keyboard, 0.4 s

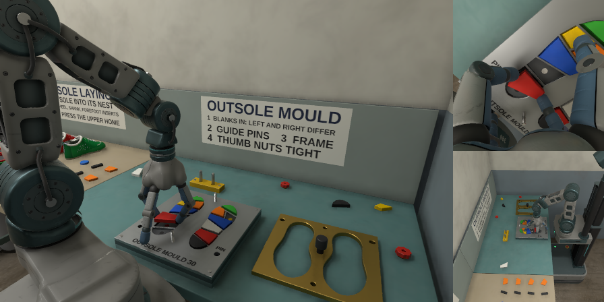R -151 394 605, 0 100 0, 95 1 -32, 49, tips 0 -34 156, 97 0 156, 0 34 156, -100 0 155. Base. Camera 450, 0 34 94, 100 0 0

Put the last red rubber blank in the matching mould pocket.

> f4 s1 x15
